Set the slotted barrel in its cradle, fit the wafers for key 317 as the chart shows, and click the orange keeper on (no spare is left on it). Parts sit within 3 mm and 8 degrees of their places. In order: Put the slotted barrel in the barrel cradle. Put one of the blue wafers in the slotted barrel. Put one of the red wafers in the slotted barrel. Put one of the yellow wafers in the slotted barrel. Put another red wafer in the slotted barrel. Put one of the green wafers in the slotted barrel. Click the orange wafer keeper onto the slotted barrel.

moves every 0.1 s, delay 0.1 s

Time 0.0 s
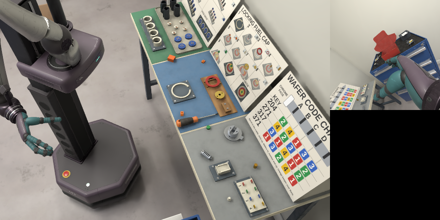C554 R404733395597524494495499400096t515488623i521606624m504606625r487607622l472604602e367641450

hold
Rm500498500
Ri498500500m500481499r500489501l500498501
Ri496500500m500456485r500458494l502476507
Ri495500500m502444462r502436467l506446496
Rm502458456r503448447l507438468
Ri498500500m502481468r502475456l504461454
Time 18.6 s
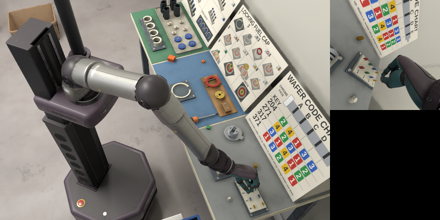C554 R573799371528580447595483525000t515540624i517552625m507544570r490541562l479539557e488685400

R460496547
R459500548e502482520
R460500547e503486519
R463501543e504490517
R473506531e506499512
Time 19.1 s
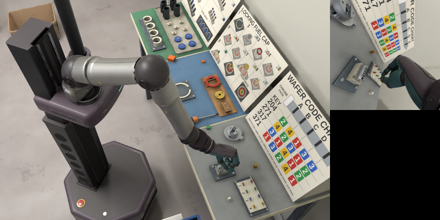C554 R556796393528580447595483525000t515540624i517552625m507544570r490541562l479539556e488674409

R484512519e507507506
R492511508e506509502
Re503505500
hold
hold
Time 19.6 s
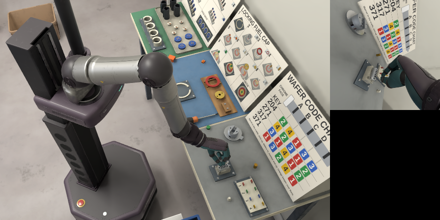C554 R550800400528580447595483525000t515540624i517552625m507544570r490541562l479539556e490675412

hold
R507500490t500501500
R516501480t500498500i499503500m500500502r500500501l500500501
R526501467t500494500i499508500m500500504r500499503l500500502
R533502459t500493500i499509500
R536501453r500500502l500500502
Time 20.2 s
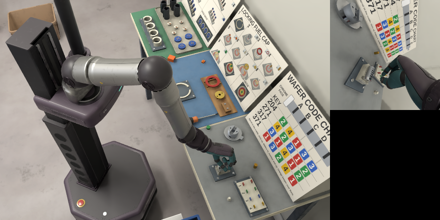C554 R556800393528580447595483525000t515536624i516556625m507544573r490540564l478539558e490677410

R538501451r500500501
R538502451r500500501e497525477
R536505454e497529477
R526514466e500533481
R515523479
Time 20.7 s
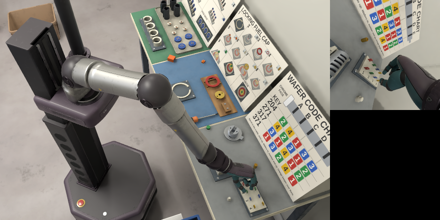C554 R572802374527580447596484525005t515532624i516561625m507544574r490540566l478539559e489686401

R506526492
R502522497
R500513500
hold
hold
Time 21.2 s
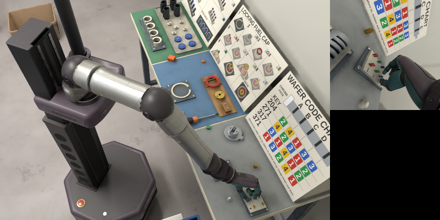C554 R576811368528580447595483525005t515532624i516561625m507544574r490540566l478539559e490697398

Rt500505500i500496500
hold
Ri500496500
Rt500504500i500495500
Rt500504500
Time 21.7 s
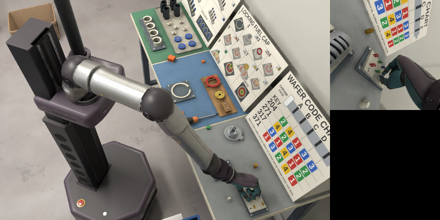C554 R576811368528580447595483525000t515537624i516557625m507544574r490540566l478539559e490697398

Rt500504500i501495500
Rt500504500i500496500
Rt501502499i501497499
Rt501504498i501495498m500500498r500500497l501500498
Ri501496498m500500497
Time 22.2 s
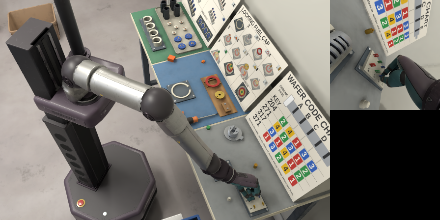C554 R576811369528580447595483525000t515539625i517552626m507544574r490540566l478539559e490697398

Rt501509498i501496499r500500497l501500497
Rt501509498m500500497r500500497
Rm500500497l500501498
R499494500
R499488500i500494498m500500498r500501498l500501498
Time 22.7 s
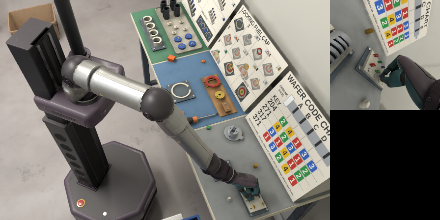C554 R576811369528580447595483525000t515540625i517552626m507544569r490540561l479540556e490697398

R499478500
R497470502
R491465510
R482466521
R472476534
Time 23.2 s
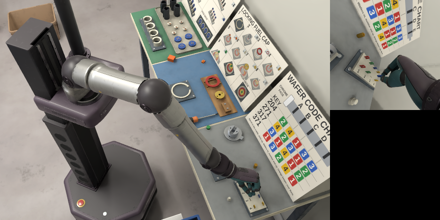C554 R575802369528580447595483525000t515540624i516552626m507544568r490541560l479540554e489689399

R464488543e499470520
R460497548e501478520
R459499548e502482520
R460500547e503486520
R463501543e504490518
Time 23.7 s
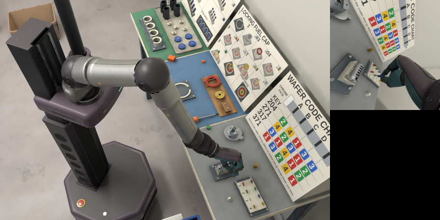C554 R559796389528580447595483525000t515540624i516552626m507544568r490541560l479540554e488676407

R473506531
R483512519
R492511508
hold
hold
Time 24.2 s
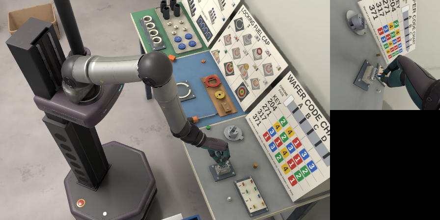C554 R550800400528580447595483525000t515540624i516552626m507544568r490541560l479540554e490675412

hold
R499500499499499499500
R499502498
R498504498499499498500
R498506498500499499500
R498507499
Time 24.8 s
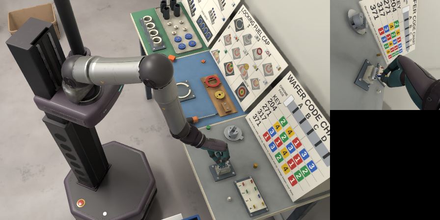C554 R550801400529579446595482526000t515540624i516552626m507544568r490541560l479540554e491676412

R499506499
R499504500
hold
hold
R499500500
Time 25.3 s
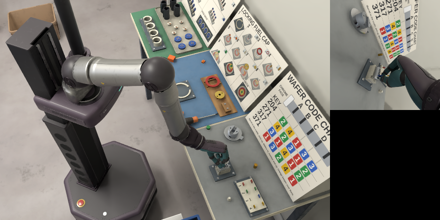C554 R550803399530579447595482526000t515540624i516552626m507544568r490541560l479540554e492679411

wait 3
R499499500t501503499i501497499
Rt500501500i500499500
Rt500498500i500502500
Rt500496500i499504500
Rt500491499i499509499m500500502r500500502l500500501
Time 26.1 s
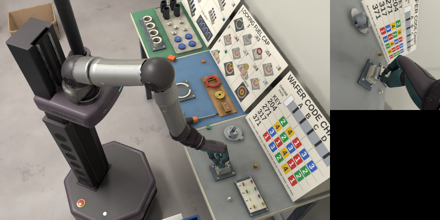C554 R550803400530579447595482526000t515539625i516554626m507544568r490541560l479540554e492679411

Rm500500504r500499503l500499503
Rt500496500i499505500m500500505r500498503l500499504
Ri500501500m500499503r500499503l500499504
R501495498m499500502
R505489495m499500502r500500502
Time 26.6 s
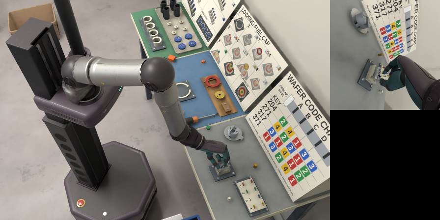C554 R550803400530579447595482526006t515532624i515561625m507543573r491539564l478539558e492679411

R516487487r500500502
R530492477501501501500m500500501r500501501
R542499468r500501501
R547504464501501501500
R541511468
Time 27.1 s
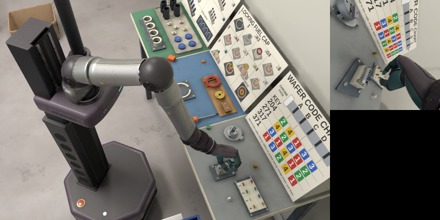C554 R561801391529580447595483526005t515532624i516561625m506544574r491540566l478539559e491678410

R528521478e507531488
R514527489e507533489
R505526496
R500518499
R499509500
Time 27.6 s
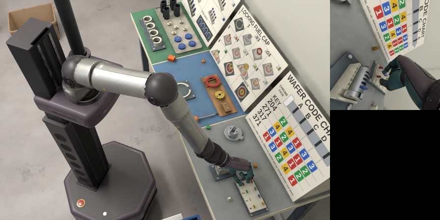C554 R571810384528580447595483525005t515532624i516561625m506544574r491540566l478539559e494690406

hold
hold
Rt500505500i500496500
hold
Rt500505500i500496500
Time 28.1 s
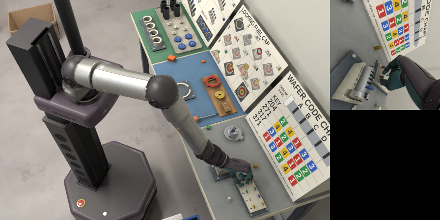C554 R571811384528580447595483525002t515534625i516559625m506544574r491540566l478539559e494692405

Rt500505500i500496500
Rt500505500i500496500
Rt500505500i501495500
Rt500502500
Rt501506498i501496498m500500499r500500499l501500499
